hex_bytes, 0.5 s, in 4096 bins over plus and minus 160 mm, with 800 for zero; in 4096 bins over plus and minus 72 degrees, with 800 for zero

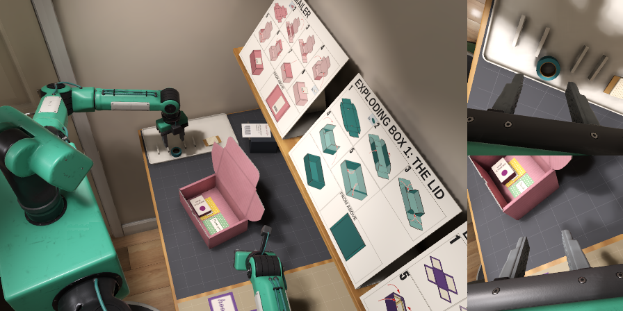R 82 1173 617, -16 77 62, 99 15 7, 45. L -189 1252 1138, 0 100 0, 85 0 53, 58. Base. Camera 1335, 3 76 65, 100 -4 0

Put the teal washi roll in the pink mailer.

80080080080080080096E7F6835A718027FF80E817800800800
